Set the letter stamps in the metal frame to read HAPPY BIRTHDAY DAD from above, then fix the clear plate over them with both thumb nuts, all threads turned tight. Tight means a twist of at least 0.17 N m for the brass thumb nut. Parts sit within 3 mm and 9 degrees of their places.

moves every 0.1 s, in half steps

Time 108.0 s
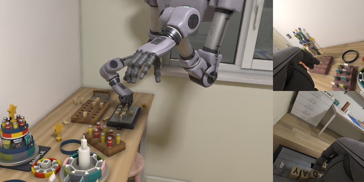C520 R494642583505600500589495454005t515533624i521558626m505545562r488543556l472540551e533564625 L510558440486599490580517557096t515512623i526395624m505394625r484394622l460398603e573569504

R500510500
R500512500
R500512500
hold
hold
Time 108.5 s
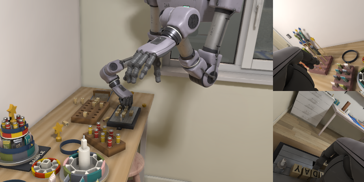C520 R494644583505600500589495454005t515533624i521558626m505545562r488543556l472540551e532565624 L510558440486599490580517557096t515512623i526395624m505394625r484394622l460398603e573569504

R499500502
hold
Rt502511497i499489496
R500502500t501504499i500496499
Rt500499500i500501500
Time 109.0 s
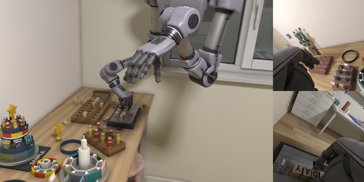C520 R494645583505600500589495454005t514532624i521559626m505545562r488543556l472540551e532565624 L510558440486599490580517557096t515512623i526395624m505394625r484394622l460398603e573569504

hold
R500498500t501499500i500501500
R500492500t501499500
R500482500t500497500i500503500
R499464502t500496500
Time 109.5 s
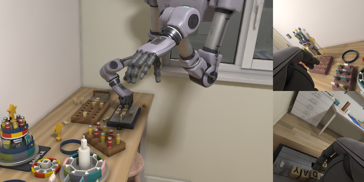C520 R494642583505600500589496454010t515530624i522562626m505545562r488543556l472540551e533564625 L510558440486599490580517557096t515512623i526395624m505394625r484394622l460398603e573569504

R495450503500504500500t500498500m500500501r500499501l500500501
R482454511500514500500i500502500m500499505r500498505l500499504
R463466520500524500500t500501500m500499506r500499505l501498505
R435482534500536500500m500500506r500499505l501498506
R411492546498548499500m500500506r500499505
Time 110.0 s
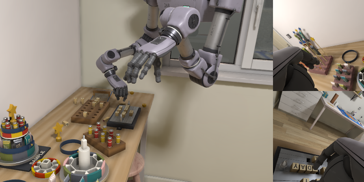C520 R483632589505600500577496436011t515529624i522564626m505545569r488541561l473537557e525558640 L511558440486599490580517557096t515512623i526395624m505394625r484394622l460398603e573569503

R395498556498554499500m500499505r500499505l500500503
R393500557498552499500m500499504r500499504
R391502556498554501500
R389500556499554502500
R390500558499554502500m500500501
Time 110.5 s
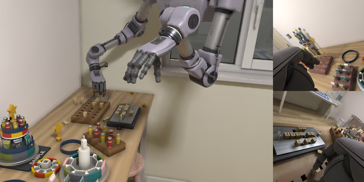C520 R454632604504600497536495407011t515529624i522564626m505544574r489540566l473538559e502543656 L510558440486599490580517557096t515512623i526395624m505394625r484394622l460398603e573569503

R390502558499554502500
R390508558501554502500
R395514556501552502500
R418528544499546502500
R439538534499538502500
